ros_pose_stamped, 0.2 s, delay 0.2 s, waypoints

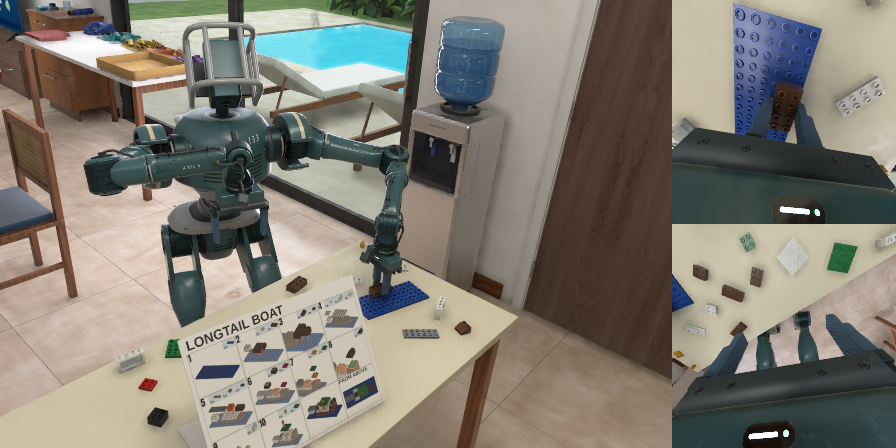R 409 -78 268, 0 0 -100, 0 -100 0, 110. L 457 328 38, -1 0 -100, -100 -10 0, 30. Base. Camera 1630 -479 967, -78 43 -46, 45 89 6
right_pose: {position: {x: 0.4088, y: -0.0780, z: 0.2685}, orientation: {x: -1.000, y: 0.000, z: 0.000, w: 0.000}}
right_gripper: {position: 0.1100}
left_pose: {position: {x: 0.4571, y: 0.3276, z: 0.0380}, orientation: {x: 0.740, y: -0.672, z: -0.003, w: 0.000}}
left_gripper: {position: 0.0304}
base: {forward: 0.0000, left: 0.0000, turn_left: 0.000}

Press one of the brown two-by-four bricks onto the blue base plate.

left_pose: {position: {x: 0.4651, y: 0.3302, z: 0.0280}, orientation: {x: 0.743, y: -0.669, z: -0.003, w: 0.000}}
left_gripper: {position: 0.0118}
base: {forward: 0.0002, left: 0.0001, turn_left: 0.000}
